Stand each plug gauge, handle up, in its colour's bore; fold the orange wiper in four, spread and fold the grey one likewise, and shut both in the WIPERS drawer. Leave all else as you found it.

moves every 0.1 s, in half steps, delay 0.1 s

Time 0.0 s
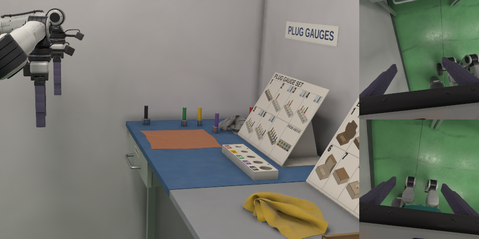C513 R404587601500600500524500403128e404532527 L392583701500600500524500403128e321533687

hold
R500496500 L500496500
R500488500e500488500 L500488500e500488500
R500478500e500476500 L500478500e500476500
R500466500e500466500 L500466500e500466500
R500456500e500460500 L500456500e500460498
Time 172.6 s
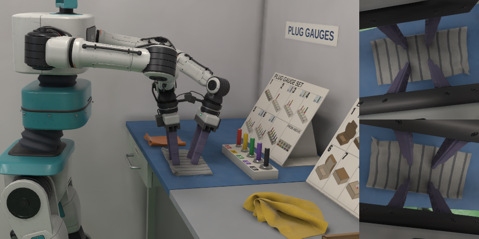C513 R502631649515599503518500402050e491539577 L517631652471596495482500598050e485543705

R500506500500500500490 L500508500500502500490
R500506500500500500490 L500508500500502500490
R500506500500500500490 L500506500500500500490
hold
R500506498500500502490
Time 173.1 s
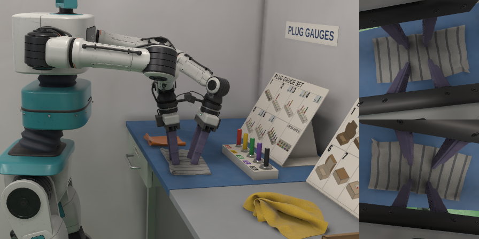C513 R502631650515599503518500402040e491539577 L517631652472596495482500598040e485543705

R500506498500500502490 L500508502500500502490
R500506498500500500490 L500508502500500502490
R500506498500500500490 L500508500500500500490
R500506498500500500490 L500508500500500500490
L500508502500500500490
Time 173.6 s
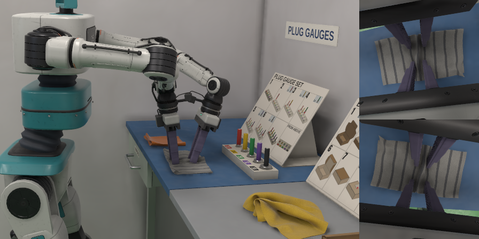C513 R503631650515599503518500402020e491539577 L517631652471596495482500598020e485543705

R498506498500500502490 L500508502500500500490
R498506498500500502490 L500508502500500500494
R500506498500500500490 L500508502500500500494
R498506498500500500494 L500508500
R498506498500500502495
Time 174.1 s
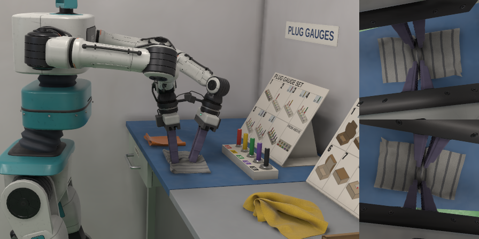C513 R503631650515599503518500402005e491539577 L517631652471596495482500598007e485543705

hold
hold
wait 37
R498496498 L500498500
R498478498 L500480500
R498464500 L502464500
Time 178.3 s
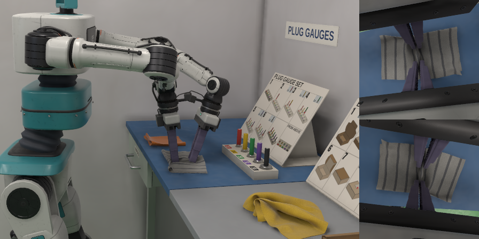C513 R503629649514599503518500402004e491538576 L517629652471596495482500598007e485542706

R498460500 L500458500
R498470500 L498470502e503480503
L502486500e503486497
R500498500
L500500500
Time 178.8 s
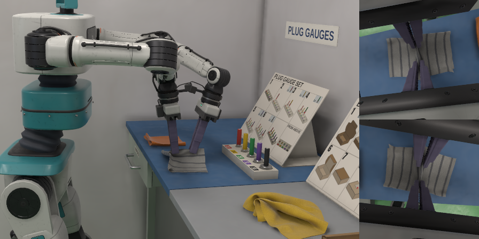C513 R503623649514599503518500402004e491534575 L517623652471596495482500598007e486538707

hold
hold
R501484486498500500500 L501482488498498500500
R502464472498498500500 L502462472494496501500
R504442456498496500500 L503444458488496497500
R506432446496494499500 L503432448486496497500
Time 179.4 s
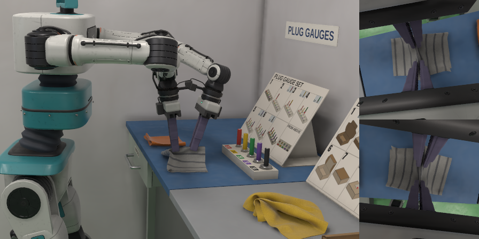C513 R503617645515599502519499402004e490529570 L517617648472595491480504598007e486535707

R506428444494494499500e492474470 L506428446484494497500e501468496
R504430446494494501500e486456452 L505430448486494497500
R504444454 L503444460488496497500
R503462468498498500500 L500462471492496500500
R502482484 L501480486496498501500
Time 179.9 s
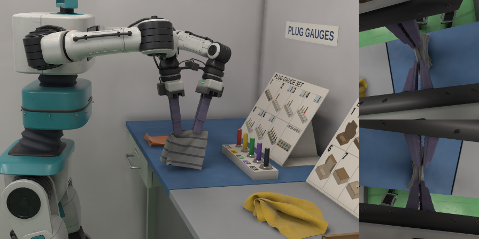C513 R504600631516599500524496403004e487519557 L518600635475594478477516596007e486528706

R501494496 L501494494498500500500
hold
hold
hold
hold
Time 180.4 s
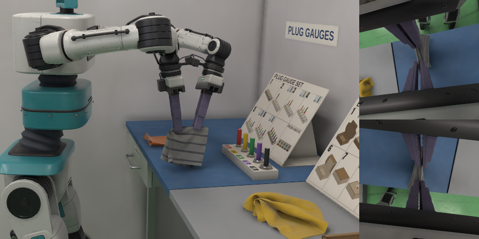C513 R504598630516599499524495403004e487519557 L519598634475594477476517596007e486528705

hold
L500502500
hold
hold
hold
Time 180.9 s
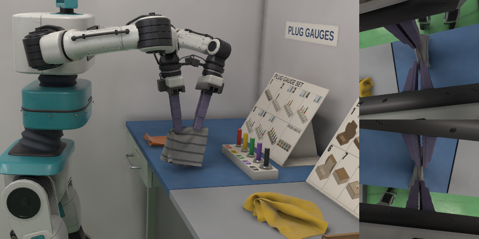C513 R504598630516599499524495403004e487519557 L519598634475594477476517596007e486528706

hold
hold
hold
hold
hold
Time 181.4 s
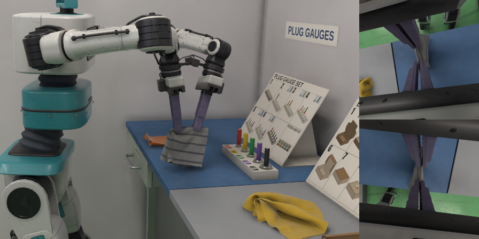C513 R504598630516599499524495403004e487519557 L519598634475594477476517596007e486528705

hold
hold
hold
hold
hold
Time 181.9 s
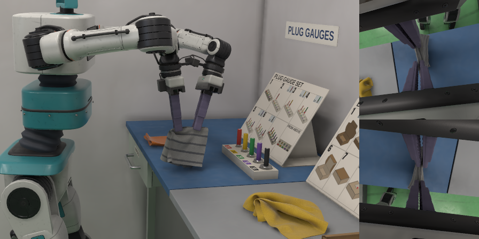C513 R504598630516599499524495403004e487519557 L519598634475594477476517596007e486528705

hold
hold
hold
hold
hold
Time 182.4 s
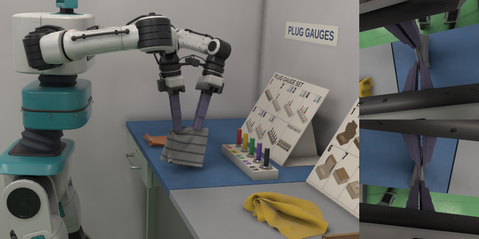C513 R504598630516599499524495403004e487519557 L519598634475594477476517596007e486528705

hold
hold
hold
hold
hold
hold
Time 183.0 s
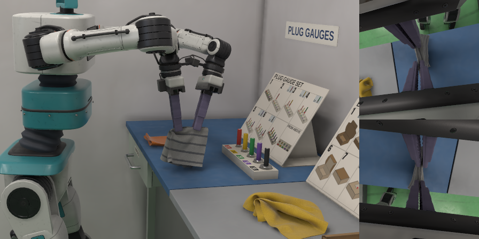C513 R504598630516599499524495403004e487519557 L519598634475594477476517596007e486528705

R498510510498500500500 L497510512492500498500
R495520521496500499500 L495520523484500497500
R489528539494500499500 L491528539480500496500
R487532550494500499500 L489530551479500495500
R485530560494500499500 L485530560484500497500e473520584
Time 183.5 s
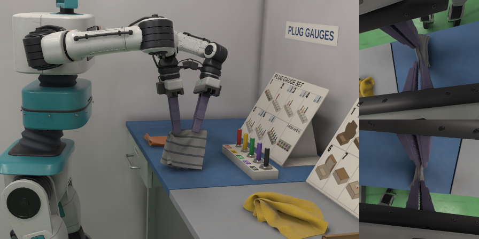C513 R503603636516599496524492403004e489521568 L517603640478592466477529593007e482534722

R483526566 L483528566492500498500e472508572
R483530568502500500500 L483530568
R483538568 L483538568502500502500
R483546566506500499500 L483546566503500503500
R484552562508500500500 L482552562506500501500
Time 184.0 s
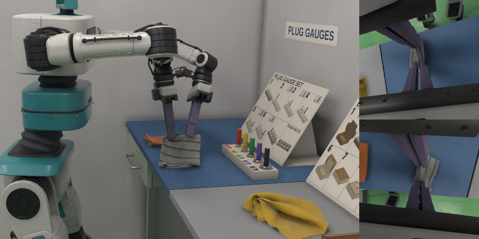C513 R498612654516599495524491403004e490529586 L513612658479590462477533591007e475538738

R486550554510500502500 L485550556508500502500
R487544550512498503500 L489546551508500502500e485508519
R490536543512498503500 L491536541508500502500e489504514
R493526533510500502500 L491526533508500502500e494504507
R494514517 L494514519e497504503
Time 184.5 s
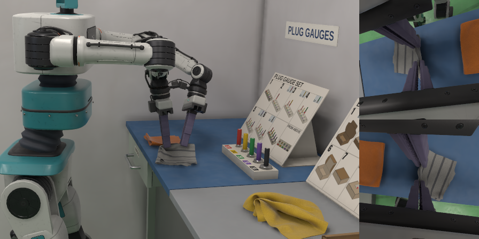C513 R495624668514599503524500403004e489537594 L509624671478592467476528593007e471541743

L499504506e497498503
R500500500502500498500
hold
hold
hold
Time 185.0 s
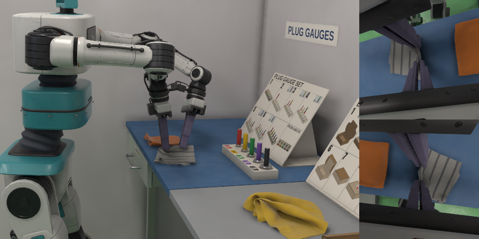C513 R494625670514599506524502403004e489537594 L509625673478592469476526594007e471541743

hold
hold
hold
hold
R500500500500500500526 L500498500500500500523
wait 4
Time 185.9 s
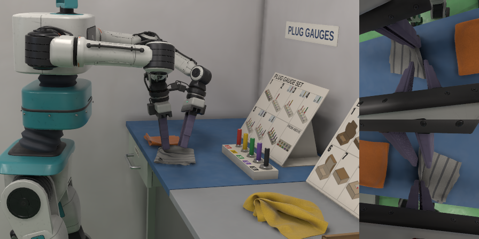C513 R494625669514599506524502403023e489537594 L509625673478592469476526594030e471541743

hold
hold
hold
R498500510504500501500 L498500510502500500500
R493500529509500504500 L493500529506500501500
R488496546513500505500 L491496549510500502500
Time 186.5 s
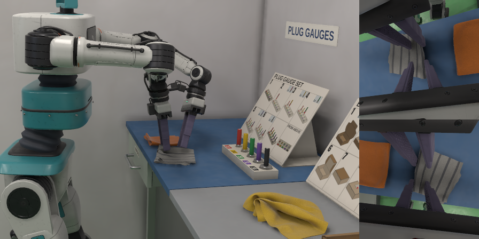C513 R494625672513599509524506403030e489538594 L508625676477593471476524594030e471540744

R480486555518500504500 L491488559512500503500
R473462539516502503500 L502464554512500503500
R470432506510504502500 L521430535508498502500e499460506
R484426462503510503500 L530424505502492498500e502462500
R510452418497518503500e510476465 L525448473497484495500e502476498
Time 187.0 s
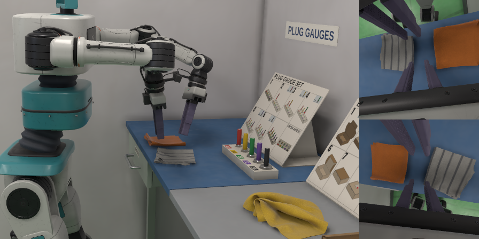C513 R488613677511598519520516403030e490534590 L511613686478595477473517595030e468533748

R532476392493522503500e507472411 L518474455493480492500e502488498
R540488384495524505500 L514486448494480490500e500496500
R543490382493526505500 L512486445494478489500
R541492382491526504500 L512486445494478489500
R540494384490524506500 L514488446494478489500e503488495
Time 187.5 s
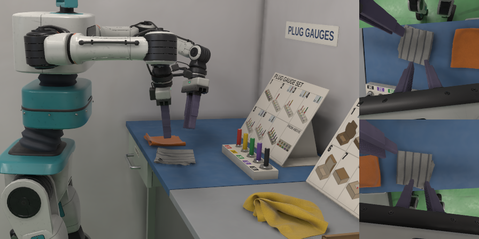C513 R498608646511599511497511401030e490528565 L515607673492595469457525587030e469531747

R540492384490524506500 L514488446494480489500
R540492386492526507500 L514486448494480489500
R540490386492526507500 L512486447494478489500
R540492386492524507500 L514488448497478487500
R540492386492524507500e467486437 L514488448497478487500
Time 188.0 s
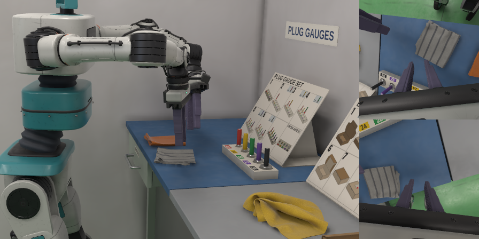C513 R509606615507600502474504404030e482527542 L519604658509593465444534575030e471528743

R540492386492526507500 L513488450497478487500
R537490387493526505500 L513486450497480487500
R537492387492524507500 L513486450497480487500e518476467
R539490388494524507500 L513486450499478487500e522478458
R538490394494524507500 L513486452501478488500e523486454
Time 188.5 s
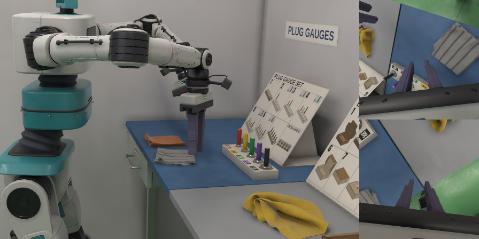C513 R519604584500600496452497413030e473525528 L522600644528590467435543562030e476523735

R532492401495522505500 L512488457500480490500e520490457
R526494420497518505500 L510490465500484492500e514488464
R519496443497512503500 L507494477499490494500e510492474
R511498468498506502500 L505496487499494496500
hold
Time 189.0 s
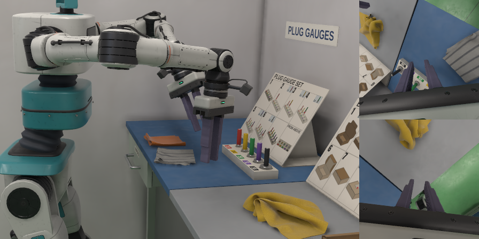C513 R526602565495600494440493421030e469525524 L525598636538588471430548553030e480521726

R500500498
hold
hold
B499500502
B497500509
B494500520
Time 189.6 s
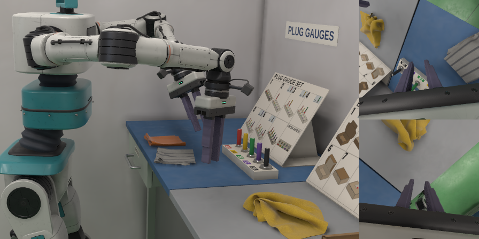C513 R526602565495600494440492420030e470525525 L524598636538588471430548553030e479521727

L500500502 B492500530
R501498504 B489500540
L500500502 B486499549
R500500502 B483499557
B481499563
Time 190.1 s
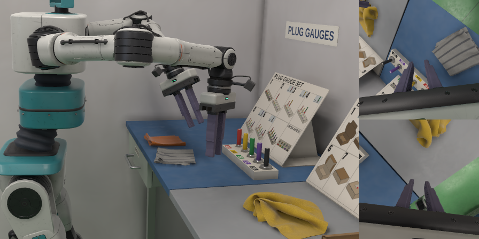C513 R529602584496600493452492413030e481525538 L517598654542588476423548542030e456521738

L500500502 B480499569
R500500502 L500500502 B479498574
B478498577
B477498578
B477499579
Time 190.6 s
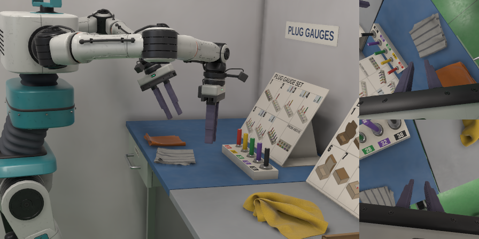C513 R527602620498600492478492403030e494525563 L497598684547588489415548520030e414521748

B478499578
B479498575
B479498571
B481499566
B483499560
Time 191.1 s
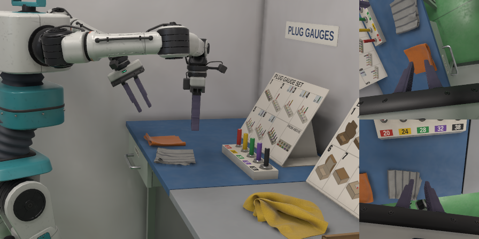C513 R515602655500600492506492401030e499525590 L468598708548588502413548495030e371521746

B485499553
B487500544
R502500498 L502500498 B490500535
R502500498 B493500525
B496500515
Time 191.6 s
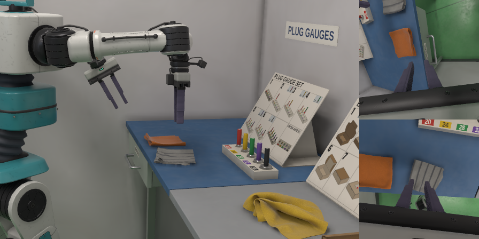C513 R503602674502600492523492403030e499525606 L448598718547588511415548480030e348521740

R502500498500502500500 L502500498
R500500498
hold
hold
hold
